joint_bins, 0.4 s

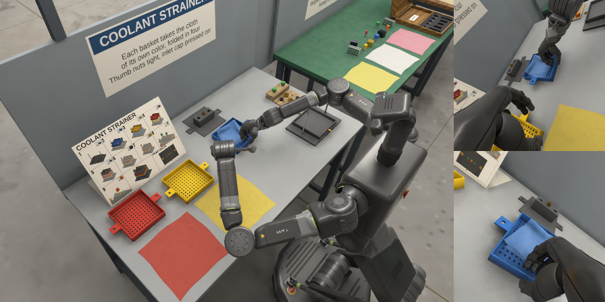R joints 95 17 -103 82 58 -60 77, 594 0 37, 0 9 -100, 100 5 0, 20, tips 15 29 124, 21 64 125, 4 65 126, -12 65 122, -28 67 109. L joints 71 56 -46 103 82 -80 0, 504 250 164, 0 0 -100, -77 64 0, 45, tips 15 -17 124, 24 -76 126, 6 -77 125, -10 -40 66, -21 -39 59. Torso joints 270. Base. Camera -73 859 1188, 45 -48 -75, -73 -68 0

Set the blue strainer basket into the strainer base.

123 127 127 125 123 131 130 54 128 128 128 128 128 128 128 128 128 128 128 128 128 128 128 128 128 128 128 128 128 128 120 128 128 128 128 128 128 128 128 128 128 128 128 128 128 128 128 128 128 128
